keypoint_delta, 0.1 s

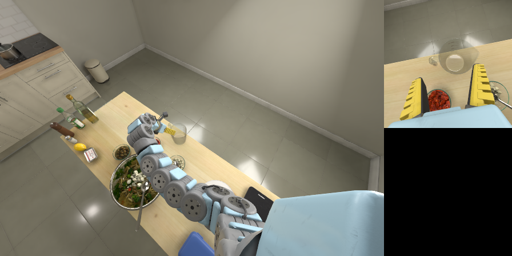R -160 761 445, 32 88 36, 82 -6 -57, 92. Base. Camera 969, 0 86 51, 100 0 0

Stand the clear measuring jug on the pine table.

R503491487503499501502498501 B500500500
